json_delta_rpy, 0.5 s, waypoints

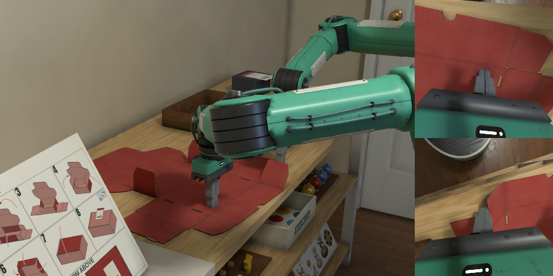R 470 -23 56, 2 8 -100, 15 98 9, 0. L 559 214 15, 0 -1 -100, 16 99 -1, 0. Base. Camera 19 1403 664, 40 -85 -35, -90 -43 2

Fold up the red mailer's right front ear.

{"right": {"position": {"x": 6.6, "y": 38.9, "z": 10.8}, "rotation": {"roll": 6.9, "pitch": -0.9, "yaw": 0.3}}, "left": {"position": {"x": -0.9, "y": 0.3, "z": -8.7}, "rotation": {"roll": 0.0, "pitch": 0.2, "yaw": 0.1}, "grip": 0.05}, "base": {"forward": 0.1, "left": 0.0, "turn_left": 0.0}}
